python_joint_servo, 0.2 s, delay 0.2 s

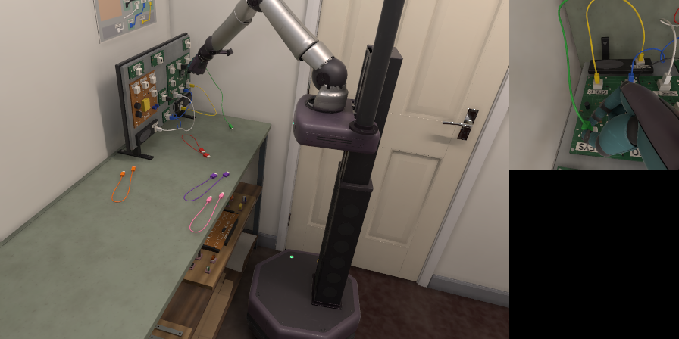R joints 24 54 -13 77 -44 1 -109, 658 -437 1135, 65 -75 -7, 8 16 -98, 1, tips 17 35 125, 16 56 126, 7 45 62, -10 43 56, -22 42 51. Torso joints 865. Base. Camera 144 1252 1667, 9 -84 -53, -99 -15 7
arm.servo_j([0.415, 0.942, -0.229, 1.346, -0.760, 0.019, -1.911])
arm.gripper.move(0.001)
arm.move_thumb(0.017, 0.035, 0.125)
arm.move_index(0.016, 0.056, 0.126)
arm.move_middle(0.007, 0.045, 0.062)
arm.move_ring(-0.010, 0.043, 0.056)
arm.move_little(-0.022, 0.042, 0.051)
torso.move(0.865)
base.move(0.000, 0.000, 0.000)

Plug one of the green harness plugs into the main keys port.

arm.servo_j([0.297, 0.998, -0.381, 1.307, -0.733, 0.020, -1.854])
arm.gripper.move(0.000)
arm.move_thumb(0.018, 0.063, 0.112)
arm.move_index(0.022, 0.028, 0.112)
arm.move_ring(-0.010, 0.042, 0.056)
arm.move_little(-0.021, 0.041, 0.052)
